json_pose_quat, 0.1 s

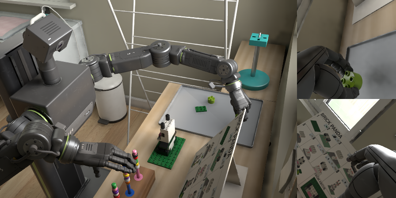R 471 -280 286, 31 14 -94, 85 40 34, 81, tips 13 -10 103, 18 89 104, 3 90 105, -11 90 102, -24 88 86. L 702 271 58, 15 12 -98, -62 78 0, 25, tips 13 -20 104, 21 -57 105, 5 -57 105, -8 -34 50, -17 -33 45. Base. Camera 771 -652 854, -36 70 -61, 91 40 -8
{"right": {"position": [0.471, -0.280, 0.286], "rotation": [0.093, 0.530, 0.830, 0.146], "gripper": 0.081, "thumb": [0.013, -0.010, 0.103], "index": [0.018, 0.089, 0.104], "middle": [0.003, 0.090, 0.105], "ring": [-0.011, 0.090, 0.102], "little": [-0.024, 0.088, 0.086]}, "left": {"position": [0.702, 0.271, 0.058], "rotation": [0.089, -0.327, 0.940, 0.032], "gripper": 0.025, "thumb": [0.013, -0.020, 0.104], "index": [0.021, -0.057, 0.105], "middle": [0.005, -0.057, 0.105], "ring": [-0.008, -0.034, 0.050], "little": [-0.017, -0.033, 0.045]}, "base": [0.000, 0.000, 0.000]}

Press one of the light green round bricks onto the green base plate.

{"right": {"position": [0.471, -0.281, 0.286]}, "left": {"position": [0.701, 0.261, 0.093], "rotation": [0.088, -0.339, 0.936, 0.033], "gripper": 0.010, "thumb": [0.015, -0.038, 0.099], "index": [0.019, -0.047, 0.102], "middle": [0.005, -0.049, 0.102], "ring": [-0.008, -0.034, 0.049], "little": [-0.017, -0.033, 0.044]}}
